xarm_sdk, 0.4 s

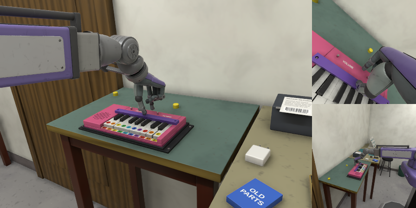R 657 -103 915, -3 0 -100, 99 -12 -3, 13, tips 14 26 120, 15 71 123, 6 36 86, -9 31 78, -18 32 70. Base. Camera 31 -453 1214, 83 42 -37, 43 -90 -7
arm.set_servo_cartesian([657.1, -103.5, 915.3, -178.5, -0.1, 82.9])
arm.set_gripper_position(118)
arm.move_thumb(13.9, 25.5, 120.1)
arm.move_index(14.7, 70.6, 123.1)
arm.move_middle(6.2, 36.2, 86.3)
arm.move_ring(-8.7, 30.9, 78.2)
arm.move_little(-18.1, 31.9, 70.0)
base.move(0.0, 0.0, 0.0)

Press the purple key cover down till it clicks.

arm.set_servo_cartesian([659.0, -103.5, 920.1, -179.8, 0.2, 82.9])
arm.set_gripper_position(159)
arm.move_thumb(18.0, 20.7, 125.3)
arm.move_index(14.6, 70.5, 123.1)
arm.move_middle(5.9, 36.1, 86.2)
arm.move_ring(-8.7, 30.7, 77.6)
arm.move_little(-17.9, 32.6, 70.2)
base.move(0.1, 0.0, 0.0)
